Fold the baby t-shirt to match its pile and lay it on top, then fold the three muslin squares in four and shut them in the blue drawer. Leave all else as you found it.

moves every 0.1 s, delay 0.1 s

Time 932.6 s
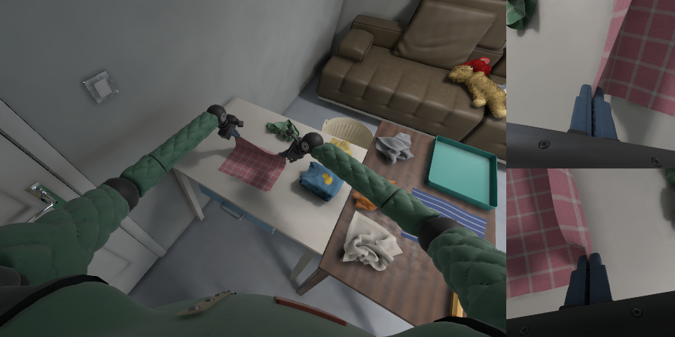C554 R534711421457581539553487584002e626648293 L479709451537588529457544421002e395646324 E506553

R494495488 L492496487501500498500
R493496488501500499500 L493496487
R493497488501500498500 L493497487501500499500
R493498487 L492498486501500498500
R493499487501501499500 L492499486502500498500
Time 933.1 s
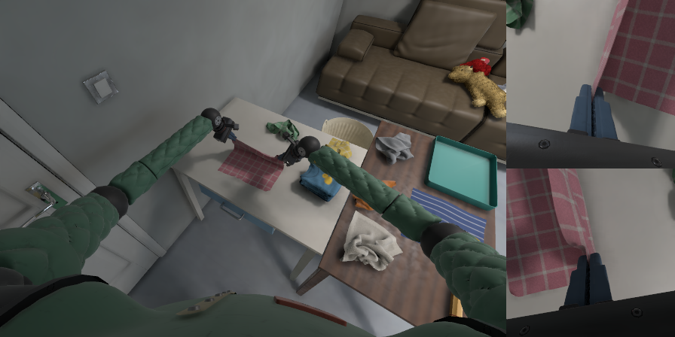C554 R531710416459581542553484583002e626649290 L475708445539587530459545421002e390648319 E506553

R493499487502501499500 L492499486
R493500487 L492500486501499499500
R493501487501500499500 L493501486
R493502487501500499500 L492504486501500499500e493501493
R493503488502500499500 L493503487502500498500
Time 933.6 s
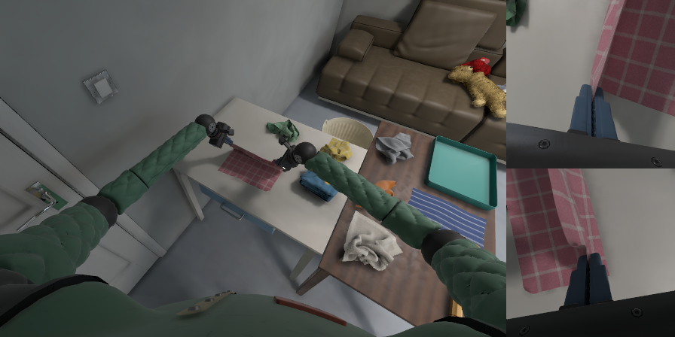C554 R527710409461581544554481582002e627651286 L471709438540586532460548422002e383650312 E506553

R493503488502501499500 L493504487
R493504488501501499500 L494505487501500498500
R494504488501500499500 L493505488
R494505489501500499500 L494506488501500499500
R494506488501500499500 L494506488502500499500
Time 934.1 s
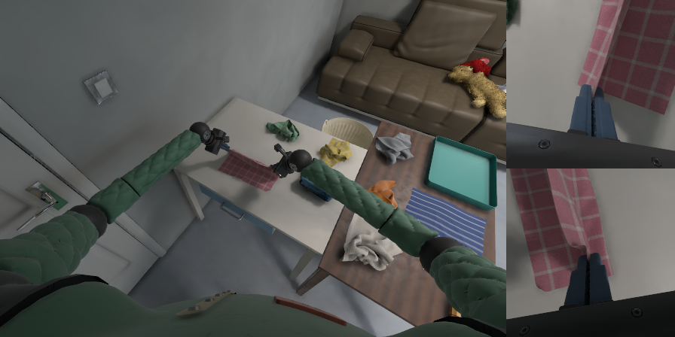C554 R523713404463581546554478581002e626654283 L467712432543584534462551423002e378651306 E506553

R495506489501501498500 L495507489
R496507490 L495508490501500499500
R495508491501500499500 L495508491501500499500
R496508491502500499500 L495509491501500499500
R496508491 L496509491501500499500
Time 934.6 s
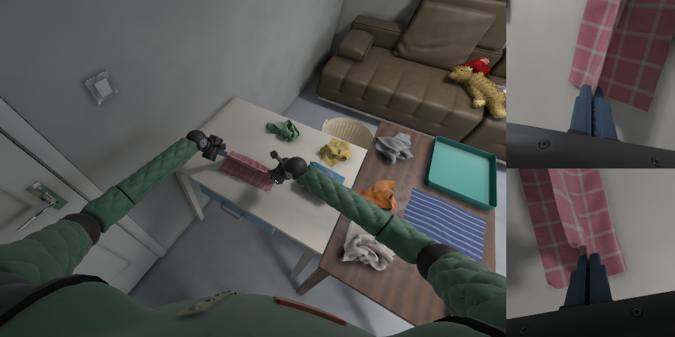C554 R520717399466581548554476580002e624657279 L464716427544582535463553424002e374653300 E506553

R496508492501501499500 L497508492501499499500
R496508493 L497509493501499499500
R497509493501500499500 L498510493501500499500
R498508494502500499500 L498509494501500499500
R499509494 L498508495501500499500
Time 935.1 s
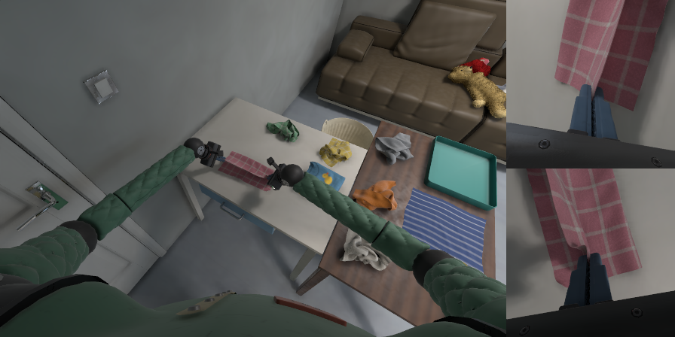C554 R518722395467581549554473580002e622660276 L462722424546581537464555424002e373655296 E506553

R499508495 L499508495501500499500
R499508496501500499500 L499508495501500499500
R499507496 L499508496
R499507496501501499500 L499507497501500499500
R499506497 L500507497e504500504
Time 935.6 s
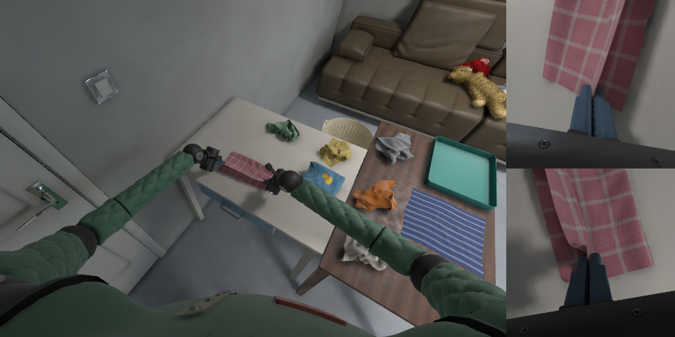C554 R517728393469580551554471579002e619663274 L461728422547580538465556425002e373657293 E506553

R499506497 L500506497
R500505498 L500504498501500500500
L501502498
hold
hold
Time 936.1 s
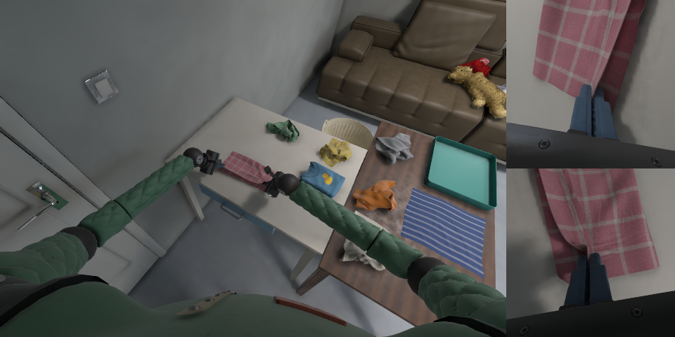C554 R517731392470580552554470578002e618664273 L460731421548579539465557426002e373657293 E506553

hold
hold
hold
R501499499
R502499499
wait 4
R501497500 L502496500
R502495501 L502493502499500500500
